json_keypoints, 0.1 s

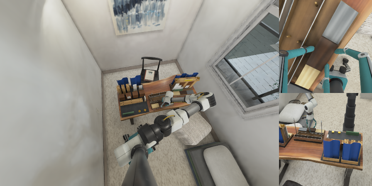R 237 -535 809, 0 0 -100, -95 31 0, 61, tips 0 -44 199, 27 21 199, -27 21 198. Base. Camera 27 -45 2010, 39 -22 -89, -50 -86 -1
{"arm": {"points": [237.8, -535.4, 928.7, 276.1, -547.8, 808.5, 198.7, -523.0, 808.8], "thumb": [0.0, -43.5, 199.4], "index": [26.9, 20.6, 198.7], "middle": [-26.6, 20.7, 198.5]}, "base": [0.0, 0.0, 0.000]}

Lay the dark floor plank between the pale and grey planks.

{"arm": {"points": [238.5, -534.8, 927.0, 269.6, -545.0, 806.9, 206.6, -524.8, 807.1], "thumb": [0.0, -31.5, 198.2], "index": [23.0, 13.6, 197.7], "middle": [-22.7, 13.6, 197.5]}, "base": [0.1, 0.1, 0.000]}
